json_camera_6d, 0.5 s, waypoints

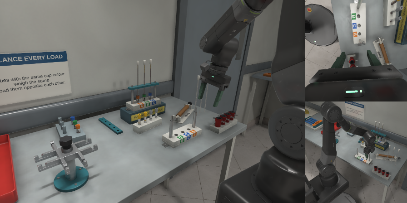R 235 -6 806, -18 90 40, -63 -41 66, 67. Camera 443, 3 -93 -36
{"arm": {"position": [0.235, -0.006, 0.806], "rotation": [-0.754, 0.133, -0.643, -0.632, -0.413, 0.656], "gripper": 0.067}}

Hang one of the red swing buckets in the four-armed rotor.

{"arm": {"position": [0.307, 0.018, 0.862], "rotation": [-0.754, 0.058, -0.655, -0.638, -0.301, 0.708], "gripper": 0.067}}
